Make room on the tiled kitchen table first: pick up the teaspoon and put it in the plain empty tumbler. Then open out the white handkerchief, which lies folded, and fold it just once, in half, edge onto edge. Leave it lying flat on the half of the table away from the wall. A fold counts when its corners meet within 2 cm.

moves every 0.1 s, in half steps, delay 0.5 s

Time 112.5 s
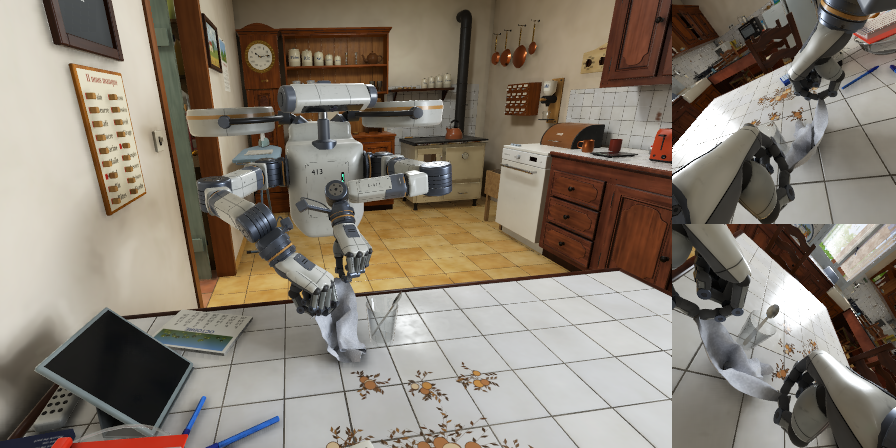C518 R488598403502600492596496471000t518538606i519551607m507545563r490543556l478542551e423550464 L503597439487598487454505588000t517463606i520449608m506456567r490458559l479459554e565548477

R500452558506532488500e456458536 L536452530498506502500
R508462566506532488500e462468534 L544462534498506502500
R518470570506532490500e472474528 L552470536498508502500
R530476570508532490500e486472520 L560476534498508502500
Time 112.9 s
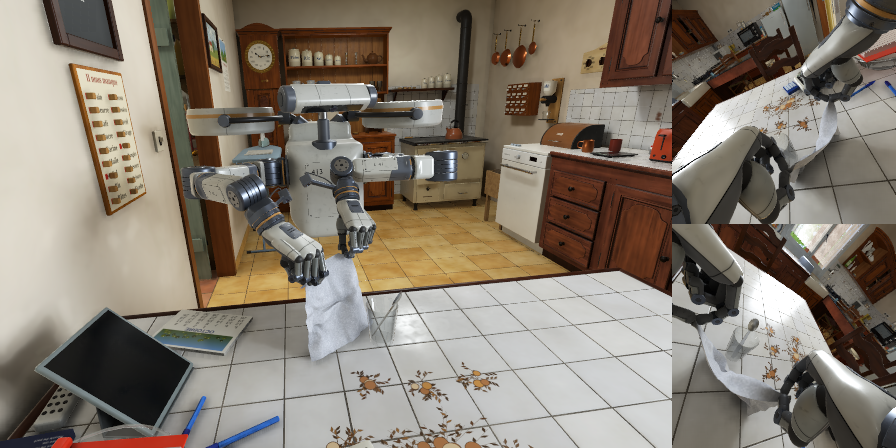C518 R484585409507600494587491452000t518538606i519551607m507545562r490543556l478542551e413543469 L506584442486598486457506590000t517463606i520449608m506456567r490458559l479459554e570541480

R540482568508532488500 L570480528500508500500
R550488558508532488500 L578488516500508500500
R560492550506532488500 L584492507498510502500
R568496542506530488500 L588498501498510502500i500504498
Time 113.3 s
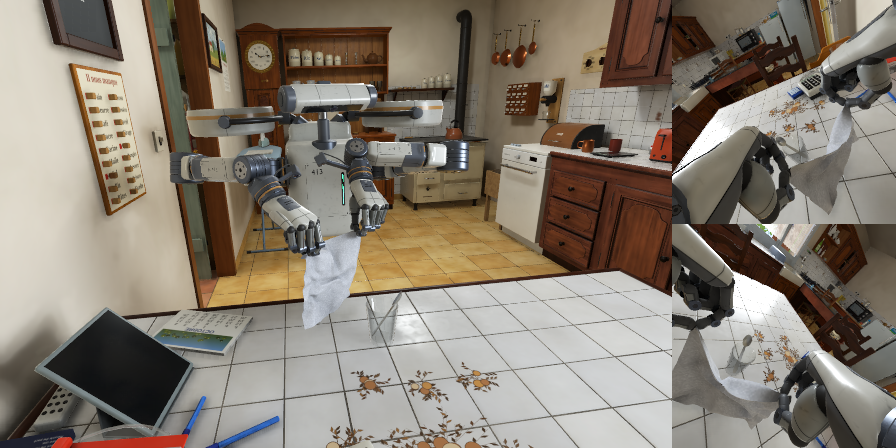C518 R486576422513599495572487432000t518538606i519551607m507545562r490543556l478542551e404536477 L515575449484598485462508592000t517463606i520449608m506456567r490458559l479459554e581538489

R570500536506530490500 L588500497498508500500t500496498i500505497
R570500534506528490500e572470472 L586500493496506500500t501495498i501505497m500499499r500500499l500500499
R572500532506526490500e580468476 L586500495496508502500i501506497m500499498r500499498l500499498
R574500528506524492500e586478475 L584502497498508502500t501494497i501506496m500499497
